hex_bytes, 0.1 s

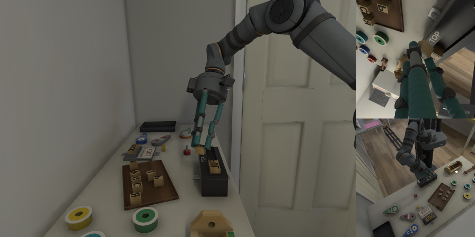R 52 204 526, -27 80 -54, 35 60 72, 30. Base. Camera 320, -1 25 97, 100 4 0

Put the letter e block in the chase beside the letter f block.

7AB80B7FA830755749CD5800800800
